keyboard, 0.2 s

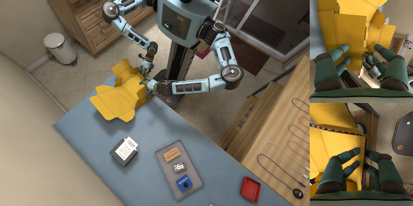R -53 929 613, -28 91 -30, 62 41 67, 0, tips 19 -8 128, 19 4 129, -19 2 129, -19 -10 130. L -30 826 456, -53 72 46, -54 -70 47, 55, tips 19 36 131, 19 -36 131, -19 -36 132, -19 36 131. Base. Camera 963, 3 93 38, 100 -3 0

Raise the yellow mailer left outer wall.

L> d12 r28 s10 k3 l4 x1
